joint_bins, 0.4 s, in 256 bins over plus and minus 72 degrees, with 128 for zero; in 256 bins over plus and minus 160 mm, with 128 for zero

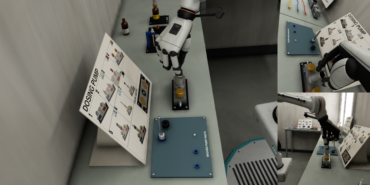R joints 35 -6 109 14 83 -110, 489 -136 124, 1 -1 -100, 77 64 0, 1, tips 3 48 177, 39 77 178, 9 64 99, -14 59 88, -31 58 79. Torso joints 353. Camera 636 726 793, 1 -76 -65, -99 10 -14

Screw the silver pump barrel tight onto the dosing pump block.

128 128 128 128 128 128 0 135 130 128 125 124 127 128 128 128 128 128 128 128 128 128 128
